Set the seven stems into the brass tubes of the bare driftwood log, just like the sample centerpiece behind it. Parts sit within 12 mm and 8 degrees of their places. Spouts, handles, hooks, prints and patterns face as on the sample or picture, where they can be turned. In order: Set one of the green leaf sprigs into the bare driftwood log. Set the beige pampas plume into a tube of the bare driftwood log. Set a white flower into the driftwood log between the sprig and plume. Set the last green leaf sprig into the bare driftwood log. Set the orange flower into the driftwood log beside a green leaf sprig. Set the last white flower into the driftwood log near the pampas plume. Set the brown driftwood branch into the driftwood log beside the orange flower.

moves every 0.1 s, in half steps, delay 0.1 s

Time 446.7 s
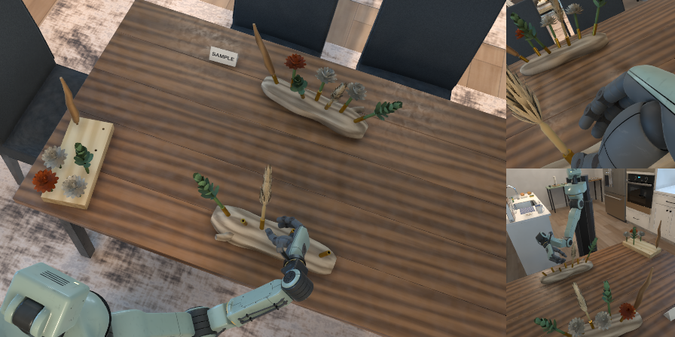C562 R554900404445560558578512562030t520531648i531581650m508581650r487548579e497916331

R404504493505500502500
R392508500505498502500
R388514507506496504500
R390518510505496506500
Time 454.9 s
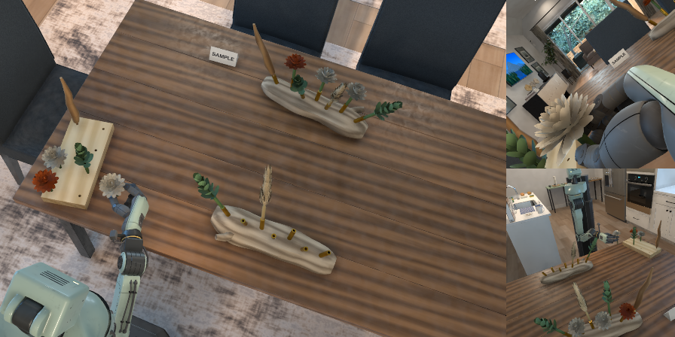C562 R429904434430520568568493572005t519541648i531565650m509568650r487552568e429941300

R583484478504498494500
R587484474504500494500
R590486466504502494500
R593486458503504492500
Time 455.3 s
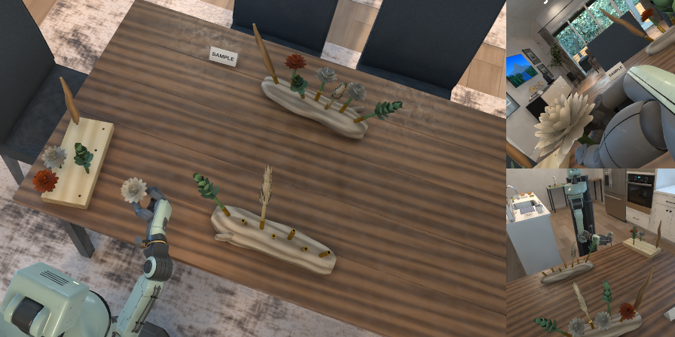C562 R447900429429521568566487574005t519541648i531565650m509568650r487552568e428942306

R593488454505506491500
R595488453506508493500
R598490454504510494500
R598490455504510494500
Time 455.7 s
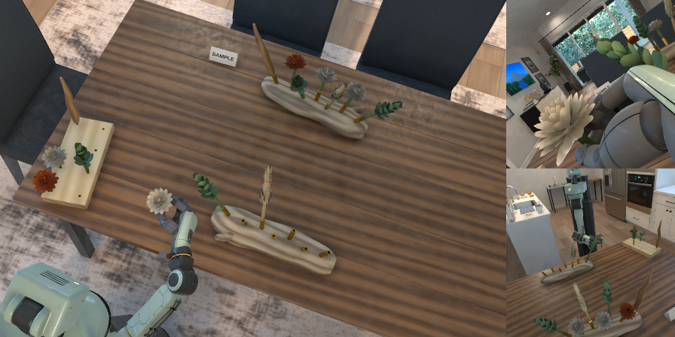C562 R469897419434522571569480570005t519541648i531565650m509568650r487552568e431942311

R599492462504510494500
R603490469502510495500
R605488479502510495500
R608488489502510495500
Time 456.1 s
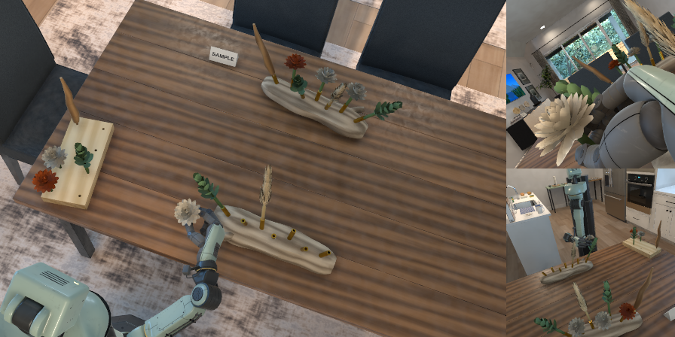C562 R491894410440523577573475564005t519541648i531564650m509568650r487552568e441942316

R609488497500508496500
R604492504498508496500
R591500510498508496500
R571508510500506496500
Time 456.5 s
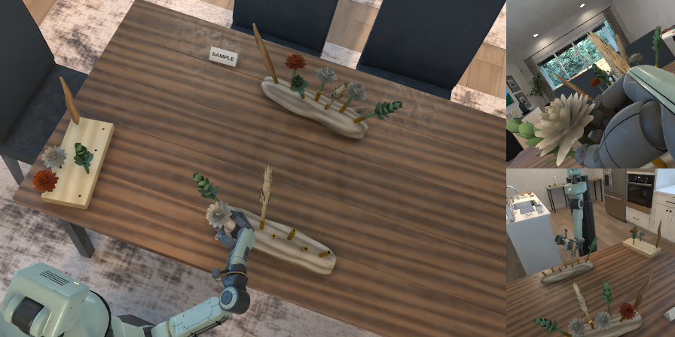C562 R516891409446525580575472559005t519541648i531564650m509568650r487552568e458938321

R542518509499504498500
R517522507t502512497m499493497
R504516505500502500500
R501510502
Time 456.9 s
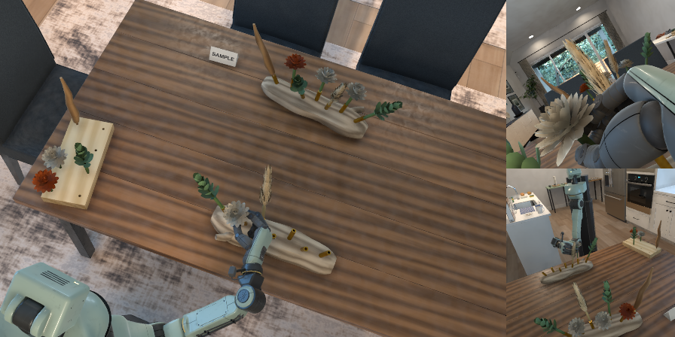C562 R526894411448526581576471558005t519541648i531564650m509567650r487552568e464936323

hold
hold
hold
R496502502
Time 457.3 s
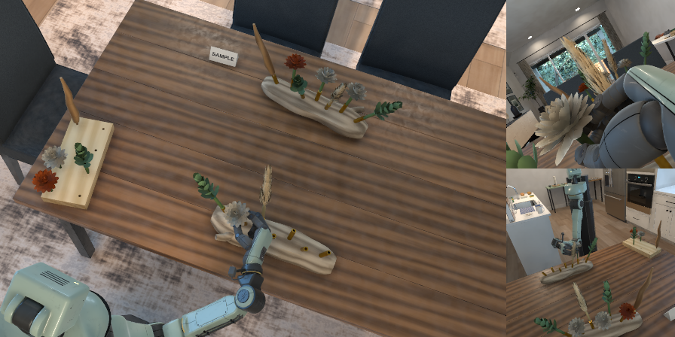C562 R527895411449526582577471557005t520541649i531565650m508567649r487552568e463937322

hold
R499506503
R502510504
R503512501
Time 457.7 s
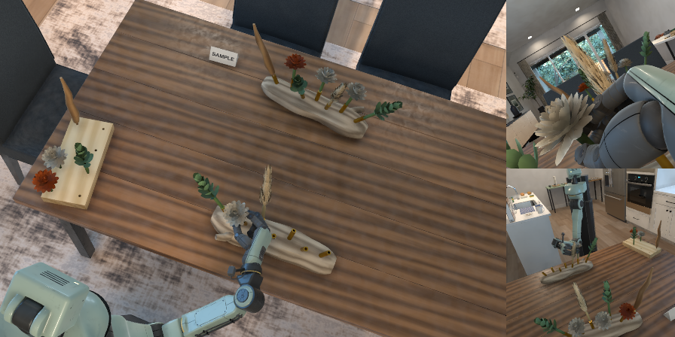C562 R526896411449526582577471557005t520541649i531565650m508567649r487552568e463937322

R503510501
hold
R500504500
hold
hold
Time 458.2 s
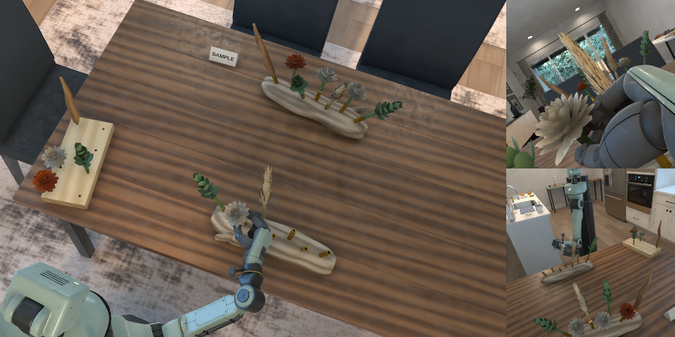C562 R527897412449526582577471557005t520541649i531565650m508567649r487552568e463937322

hold
R503516501503506501500
R505528502505514502500
R503532501505520502500
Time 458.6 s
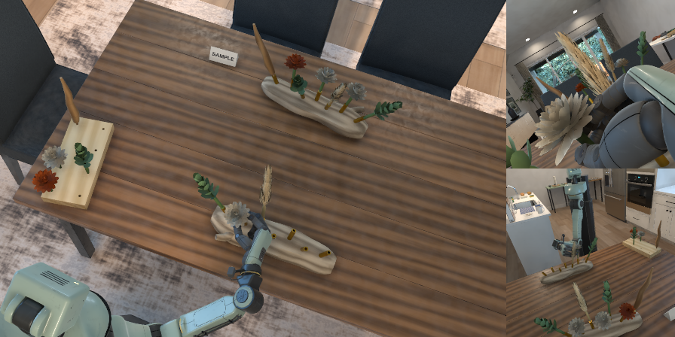C562 R527899412451524584579470554005t520541649i531565650m508567649r487552568e461937322

R500528500507524501500
R500522500509522500500
R499514498507518501500t501509497i499496499m499495498
R499508498t500503499i500499499m500498499
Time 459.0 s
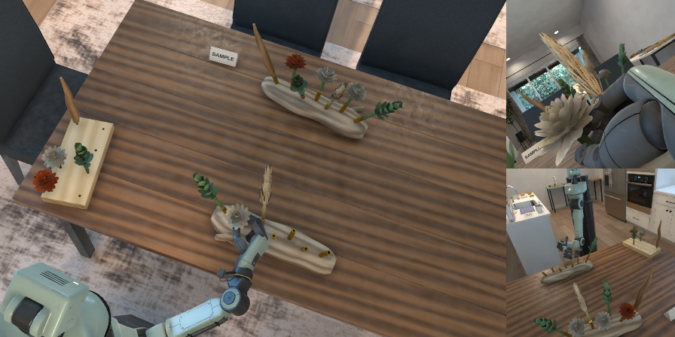C562 R528904412465519592586468539005t520541649i531565650m508567650r487552568e450940319

Rt500499500i500500499m500500499
R500506500500500500500i500500499m500500499
R500504500t500499500i499500500m500501500
Rt500499500i500501500
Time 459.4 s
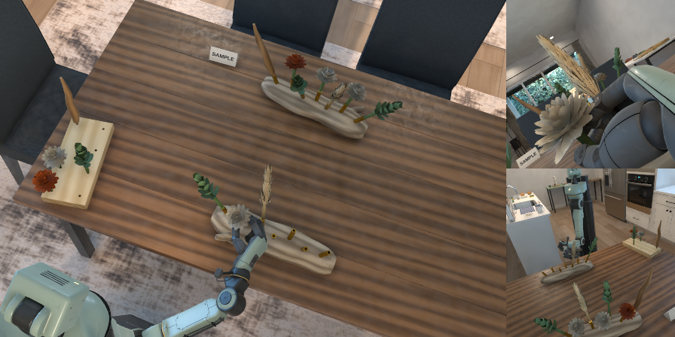C562 R528904412468518593588468537008t520540649i531567650m508569650r487552568e448941318

Rt500496500i500503500m500503500
Rt500494500i500509500m500508500r500498503
Rt500491500i500513500m500511500r500497507
Rm500508500r500497508
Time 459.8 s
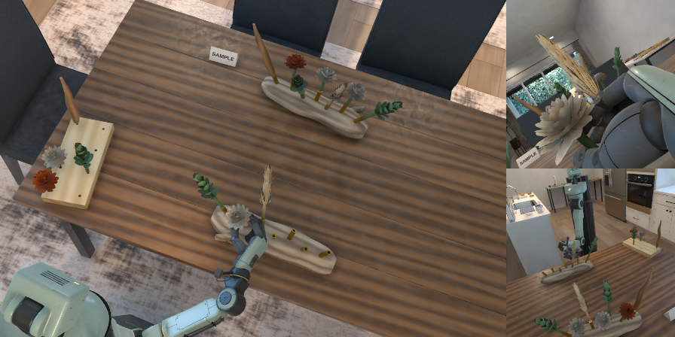C562 R528904412468518593587468537019t520535649i531573650m508575650r487551569e447941318

Rt500497500r500499507
Rr500500505
Rt500501500
Rr500500502
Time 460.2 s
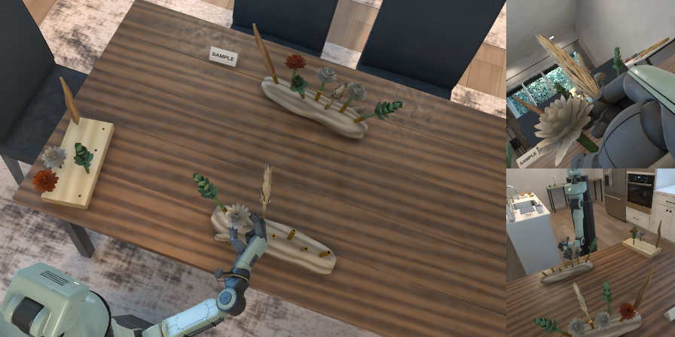C562 R528904412468518593587468537031t520531649i531581650m508581650r487549578e447941318

hold
hold
R510504475
R521506450
R526506434
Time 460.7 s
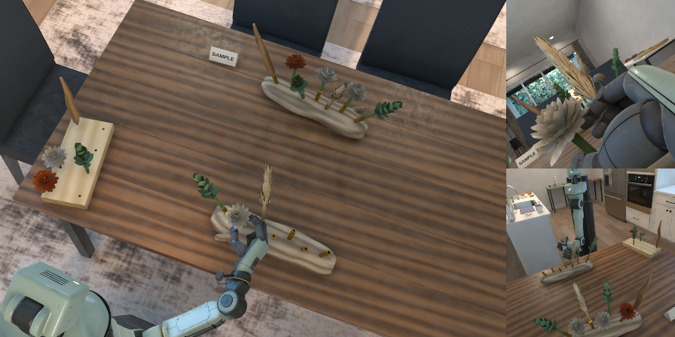C562 R530905408468519593587468537030t520532649i531581650m508581650r487549579e448941318

R526506433
R514510445
R495514461498498501500
R461524474495494503500
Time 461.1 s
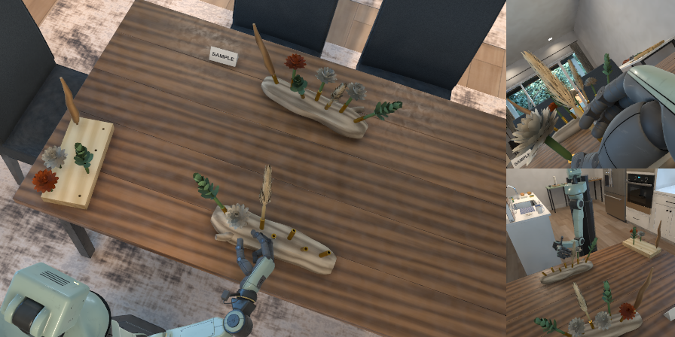C562 R534906395468518593588468537030t520532649i531581650m508581650r487549579e448941315

R433534485492492502500
R413536499490490502500
R402530513490486502500
R398522528488484503500
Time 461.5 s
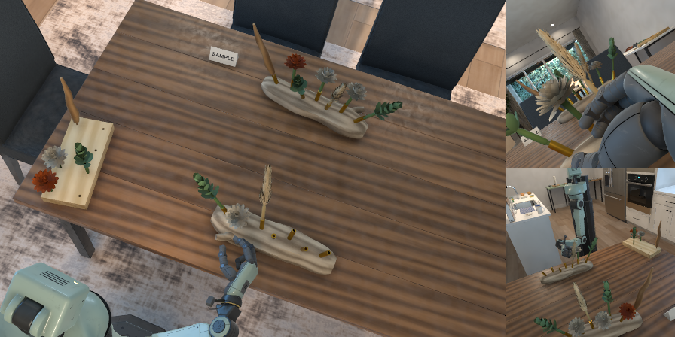C562 R517913393462524589586473544030t520532649i531581650m508581650r487549579e437942313

R399514539488484503500
R402506546487484502500
R406498554487484502500
R408492559489484501500
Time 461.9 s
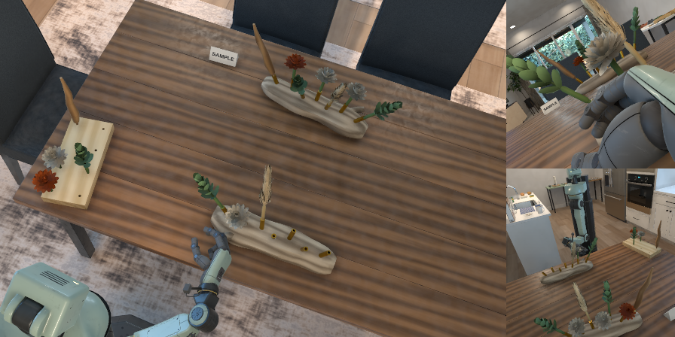C562 R495915402452531582580479556030t520532649i531581650m508581650r487549579e426942310

R409492561490484502500
R410494563490486502500
R408498563490488502500
R408504559491490504500
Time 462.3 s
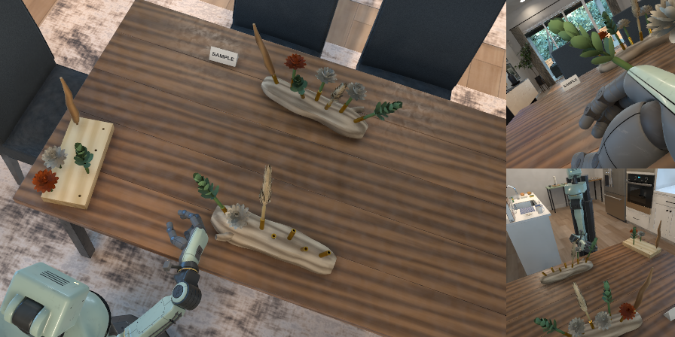C562 R474914415442537573574485566030t520532649i531581650m508581650r487549579e424942307

R411508555493492503500
R412510553494492505500
R412512553494494505500
R415514549495496504500
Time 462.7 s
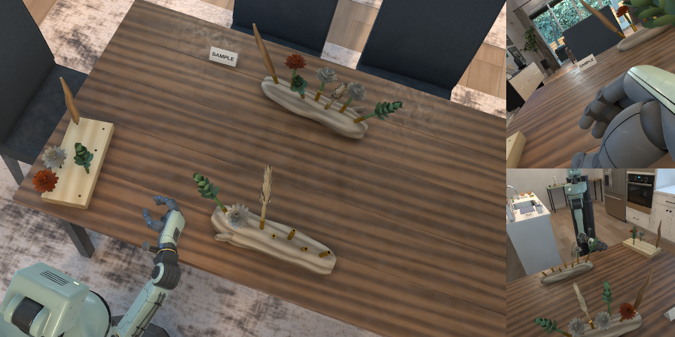C562 R454915426437539567570492571030t520532649i531581650m508581650r487549579e426942304

R413514546495498504500
R413512541496500506500
R415512540498502505500
R415512540499504503500
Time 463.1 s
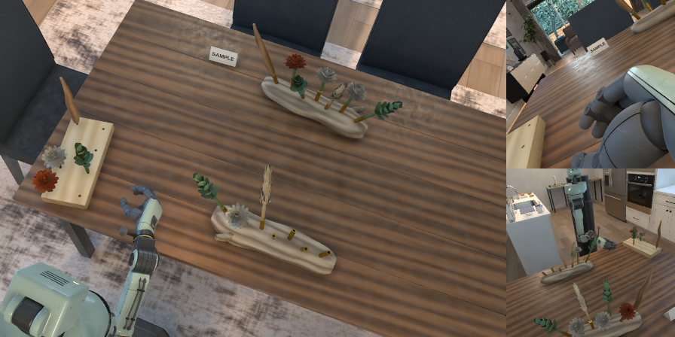C562 R435918436435539565569497572030t520532649i531581650m508581650r487549579e429942303

R414512539499504503500
R414510539500504504500
R426508535500504504500
R442506527501504502500
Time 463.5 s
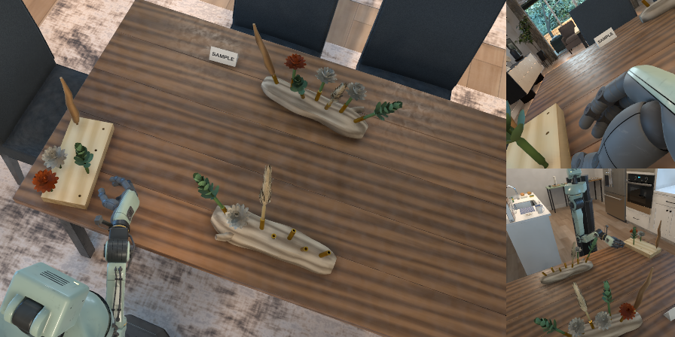C562 R416920445436538567572499570030t520532649i531581650m508581650r487549579e432942306

R463504520501502502500
R480502514
R491502509500500500500
hold
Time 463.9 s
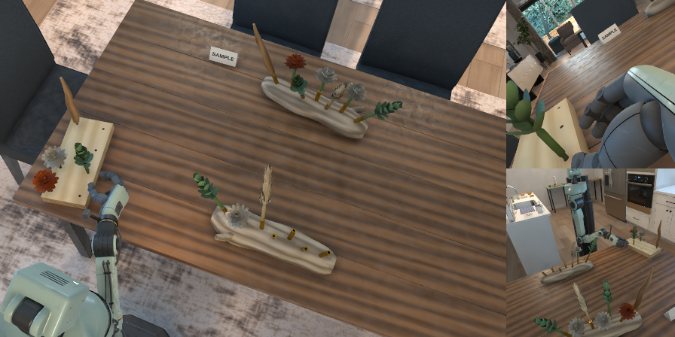C562 R409920449437537568573500568030t520532649i531581650m508581650r487549579e432942311

hold
R485502514
R470500530498500501500
R464500537
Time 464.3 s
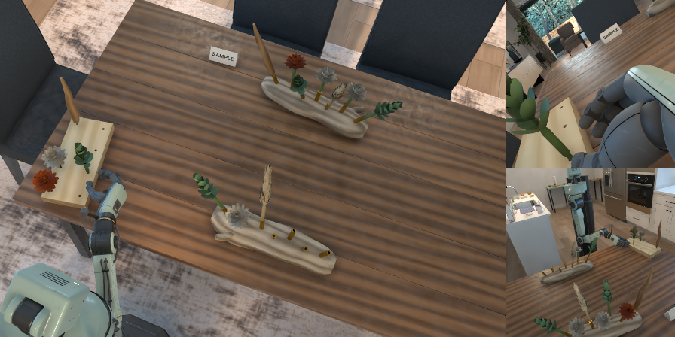C562 R406920451437537568573500568030t520532649i531581650m508581650r487549579e432942313

R465500539
R469502532
R474502525
R485502516
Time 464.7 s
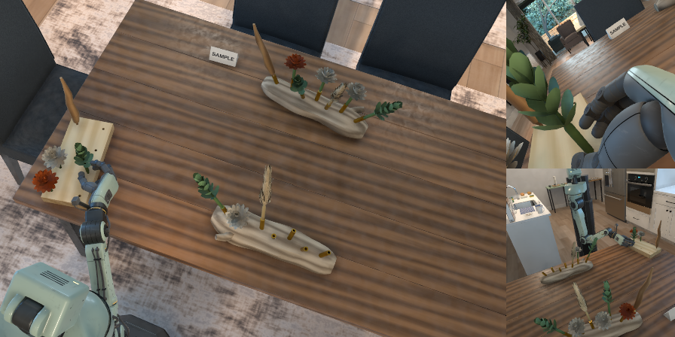C562 R399920459437538568573501568030t520532649i531581650m508581650r487549579e430942322

hold
hold
Rt500502500i500498500m500499500
Rt500505500i500495500m500495500
hold
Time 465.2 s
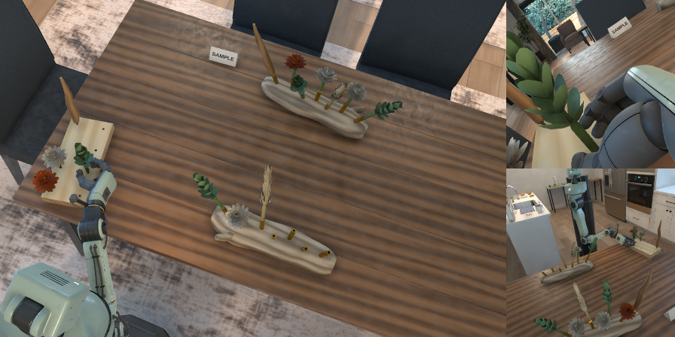C562 R398920460437538568573500568029t520532649i531580650m508581650r487549579e429941324

Rt500504500i500495500m500495500
Rt500504500i500495500m500495500
Rt500504500i500495500m500495500
Rt499504500i500495500m500495500
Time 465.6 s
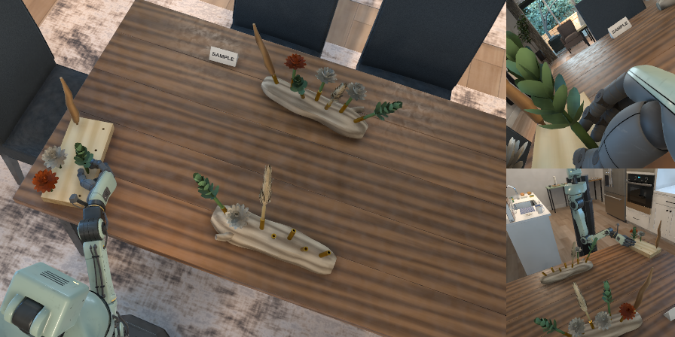C562 R398920460437538568573500568017t520537649i531574650m508574650r487549579e429941324

Rt499504500i500495500m500495500
Rt500504500i500495500m500495500
Rt500499500i499494500m500500499
Rt500499500i499494500
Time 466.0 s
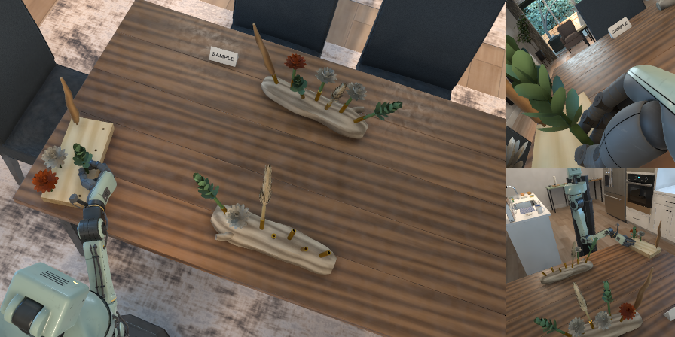C562 R398920460437538568573500568008t519541649i531568650m508569650r487549579e429941324

Rt500505499i499499499m500497499
Rt501512497i499498498m500494499r500500498
Rt501515496i499497498m499493498r500500496
Rt501513496
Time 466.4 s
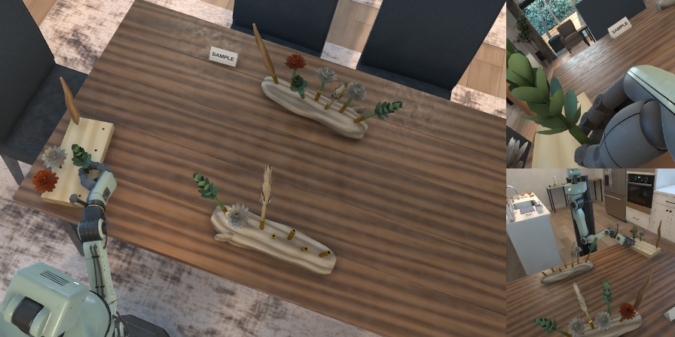C562 R398920460437538568573500568007t519541649i531566650m509568650r487549579e429941324

Ri499495498r500500497
Rr500500497
Rm500493497r500500497
Rr500500497
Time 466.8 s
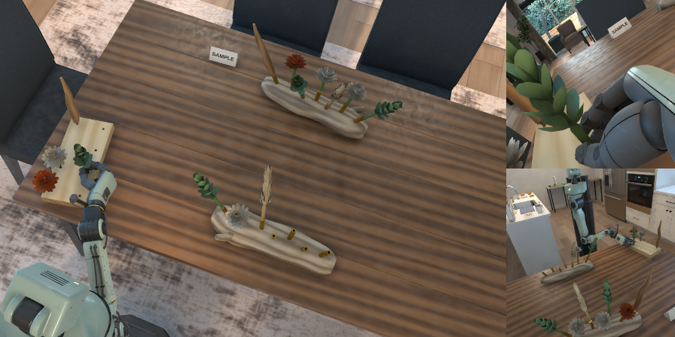C562 R398920460437538568573500568005t519543649i531566650m508568650r487549574e429941324

Rr500501497
Rr500501497
Rt501513496r500501497
Rm499492497
R500498500r500501498
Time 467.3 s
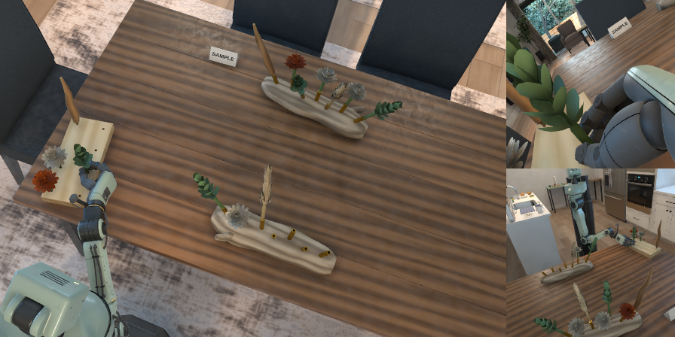C562 R398920460437538568573500568005t519543649i531566650m508568650r487550569e429941324

R500480500
R500460500
R500450500
R502444499
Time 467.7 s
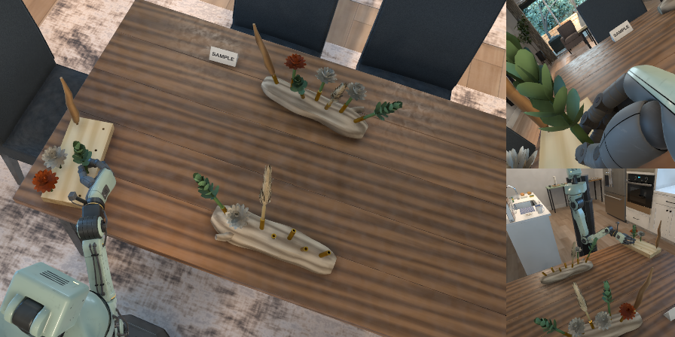C562 R398914460437538568573500568005t519542649i530566650m508568650r487551568e429941326

R516444497498498501500
R534442493497494504500
R562442486495490504500
R583442478494488505500
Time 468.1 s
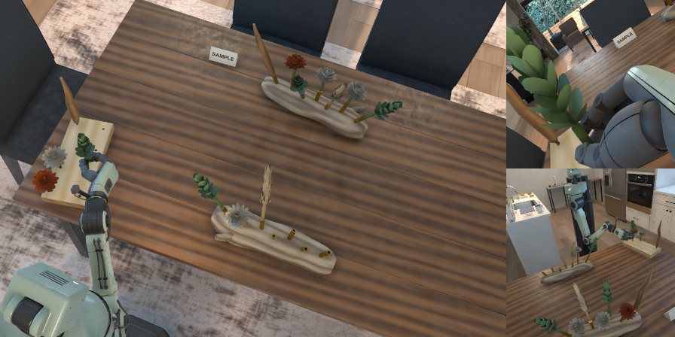C562 R403901459434538565571503570005t520542649i530566650m508568650r487551568e429940333

R591446472494488505500
R594448469495490504500
R592450465495492503500
R590450462495494503500
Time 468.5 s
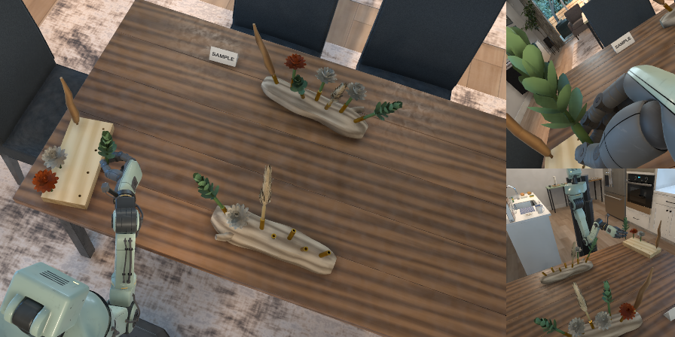C562 R423888452428538558565508576005t520542649i530566650m508568650r487551568e436938341

R589450460497496504500
R589452460497498504500
R589452458497500504500t499513496m500492496r500501500
R590454457497502504500
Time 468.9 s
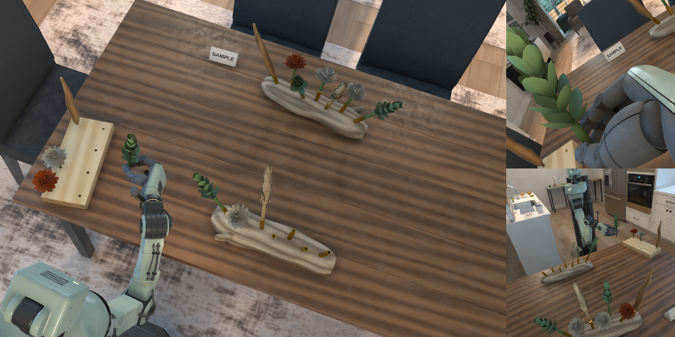C562 R443877443425537555563512577005t520542649i531566650m508568650r487551568e448934349

R593458458497502504500
R596460459498504505500
R597464461497506504500
R597468461497506504500
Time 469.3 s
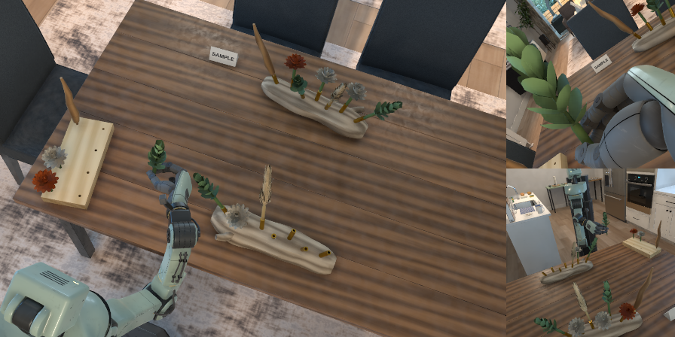C562 R464867433426536557564515575005t519542649i530566650m509567650r487552568e465928352

R599474462499506503500
R603480464499508503500
R604484466496510502500
R604490468496510502500
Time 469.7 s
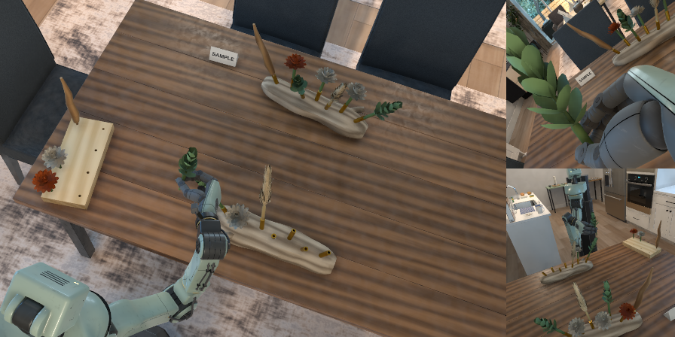C562 R486861424428535560568517571005t519542649i530566650m509567650r487552568e481922349

R603496471496510502500
R604500473496510502500
R606506476496510502500
R605512479496510502500
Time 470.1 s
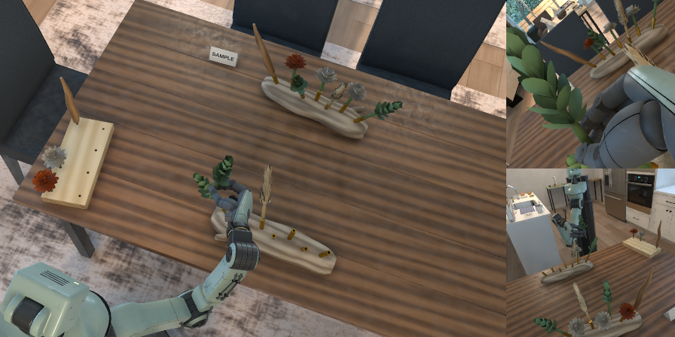C562 R510860418432536564573520566005t519542649i530566650m509567650r487552568e492916343

R606518481494512501500
R605524483494512501500
R602532487492512502500t499512496i500496499
R602540491489512501500
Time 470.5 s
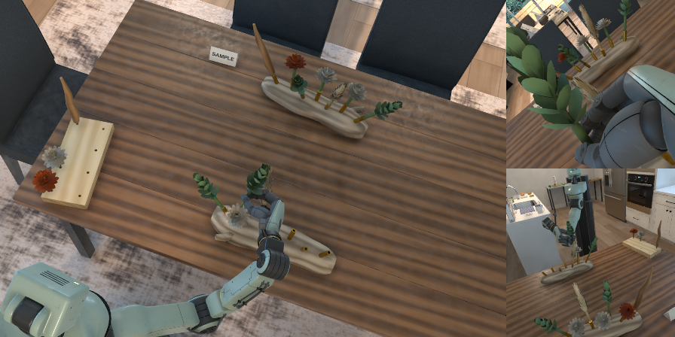C562 R534864414436538567577524559005t519542649i531566650m509567650r487552568e500911338

R600546497489510501500
R595552499489510501500
R592558503489510501500
R588564504489510501500
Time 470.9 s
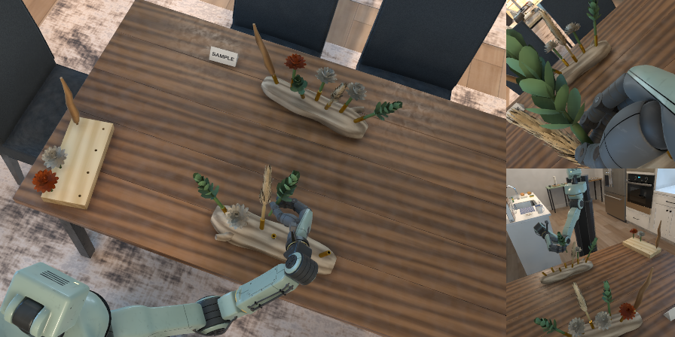C562 R556874413440542568580530552005t519542649i531566650m509567650r487552568e506906336

R585572506487508500500
R579574507487508500500
R560568505489508501500
R538558502491506500500
